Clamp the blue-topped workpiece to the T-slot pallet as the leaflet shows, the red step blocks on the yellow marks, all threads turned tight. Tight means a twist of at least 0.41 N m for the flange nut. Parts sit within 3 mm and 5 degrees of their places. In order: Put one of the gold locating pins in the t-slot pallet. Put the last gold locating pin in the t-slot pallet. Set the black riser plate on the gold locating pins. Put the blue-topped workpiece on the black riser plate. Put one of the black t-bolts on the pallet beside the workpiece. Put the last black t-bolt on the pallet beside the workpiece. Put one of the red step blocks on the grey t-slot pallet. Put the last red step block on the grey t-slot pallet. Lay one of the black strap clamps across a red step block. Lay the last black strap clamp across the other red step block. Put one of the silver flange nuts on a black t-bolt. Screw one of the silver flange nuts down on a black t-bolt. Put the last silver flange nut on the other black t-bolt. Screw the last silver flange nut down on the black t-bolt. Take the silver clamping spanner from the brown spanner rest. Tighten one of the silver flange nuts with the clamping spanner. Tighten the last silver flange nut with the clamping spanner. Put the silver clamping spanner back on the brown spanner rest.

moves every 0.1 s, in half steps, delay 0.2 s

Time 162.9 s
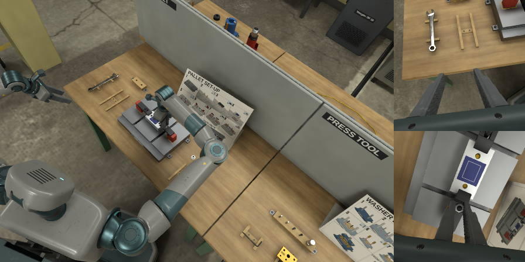C559 R483782423500600501527499596016e538724357 L355765448538585538571500429060e263729375

R501498494498618502500
R501498494498636500500
R501498492500640500500
R501498492500642500500
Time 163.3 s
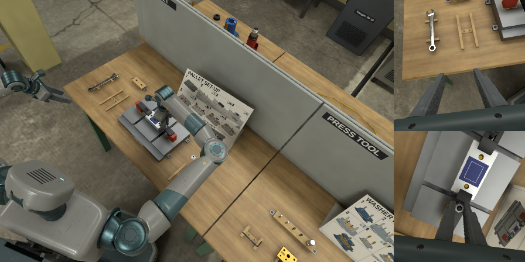C559 R483782423500600501563500578016e538723357 L355765448538585538571500429060e263729375

R501498492500642502500
R499498492500642502500
R499498492498642502500
R499498492498642502500
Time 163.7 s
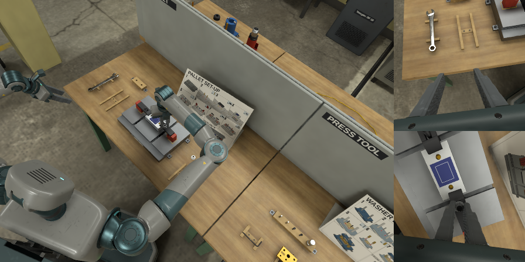C559 R483782423500600501600500497016e538724357 L355765448538585538571500429060e263729375

R501498492498642502500
R501498492498640502500
R501498492498606502500
R501498492498562500500
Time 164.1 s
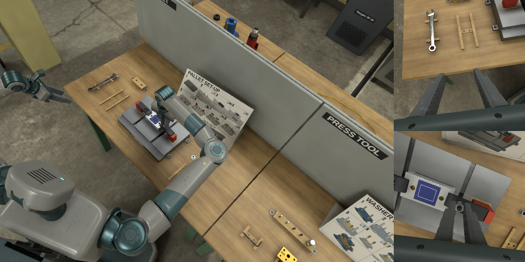C559 R483782423500600501566501425017e538724357 L355765448538585538571500429060e263729375

hold
hold
hold
hold
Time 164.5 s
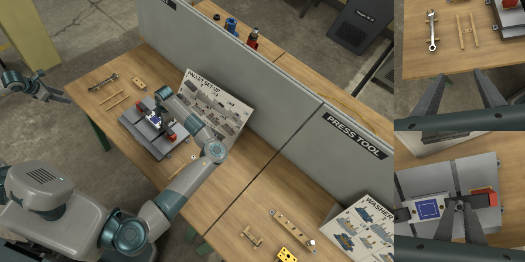C559 R482782423500600501544501410018e538724357 L355765448538585538571500429060e263729375

R505498493500460500500
R505498493500416500500
R505498493500382498500
R505498493498370498500
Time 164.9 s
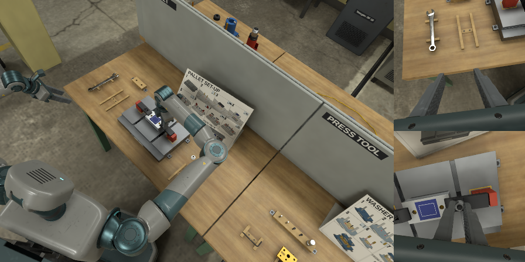C559 R483782423499600501553501415018e538724357 L355765448538585538571500429060e263729375

R505498493498368498500
R505498493498366498500
R507498493500366498500
R507498493500366498500e500492502
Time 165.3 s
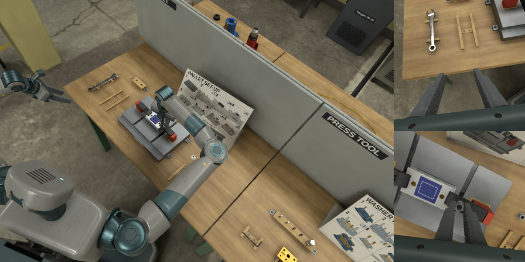C559 R483782423499600501596501472016e538724357 L355765448538585538571500429060e263729375

R507498495500366498500
R507498495500372498500
R505498493498408498500
R503498492
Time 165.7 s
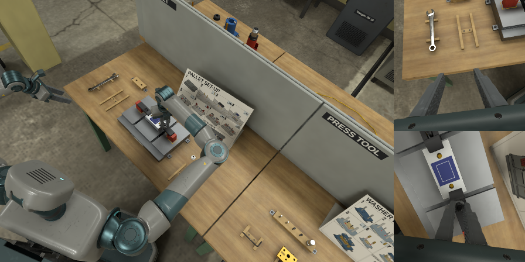C559 R483782423499600501588500547016e538723357 L355765448538585538571500429060e263729375

R501498490
R499498490
hold
hold
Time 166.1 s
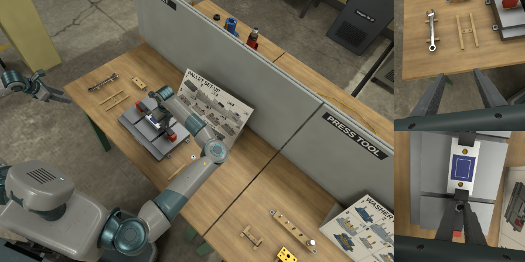C559 R483782423500600501571499571016e538723357 L355765448538585537571500429060e263729375

R501498492
R505498495
R505500495
R505502495
hold
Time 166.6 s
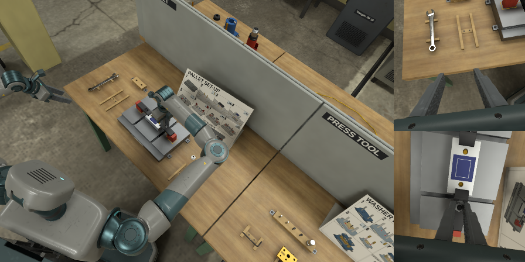C559 R483782423500600501571499571016e538723357 L355765448538585538571500429060e263729375

hold
hold
R503502492
R501502492
hold
R499502490
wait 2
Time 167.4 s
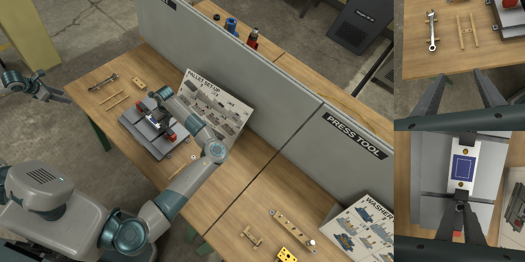C559 R483782423500600501571499571016e538723357 L355765448538585538571500429060e263729375

R501500492
R502498496498498500510
hold
hold
R502498498
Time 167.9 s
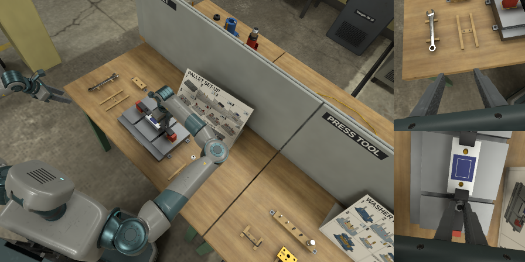C559 R484782423500600501570500571026e538723357 L355765448538585538571500429060e263729375

hold
R500498500
R498498502
hold
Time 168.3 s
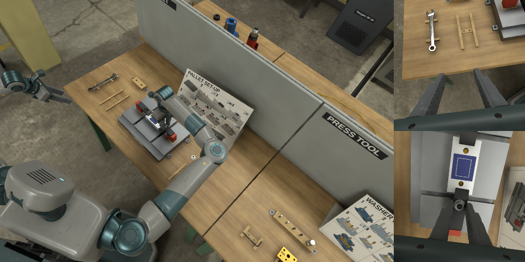C559 R484782423500600500570500571026e538723357 L355765448538585538571500429060e263729375

hold
hold
hold
R500498496500500500474
hold
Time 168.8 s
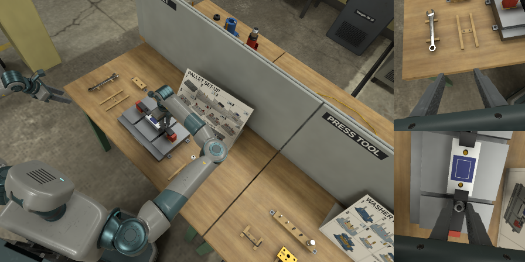C559 R483782423500600500570500571026e537723358 L355765448538585538571500429060e263729375

hold
hold
R502498498500480500500
R502498498500442500500
R502498498500408500500
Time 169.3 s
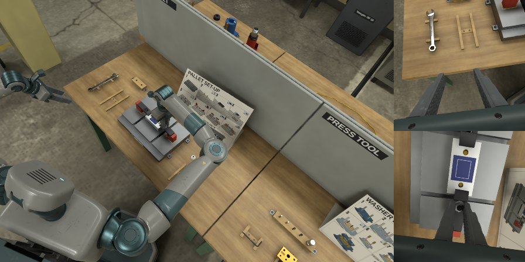C559 R483782423500600500570500572016e537723358 L355765448538585538571500429060e263729375

R500500498500388500500
R500500496500384500500
R500500496500382500500
R500500496500382500500
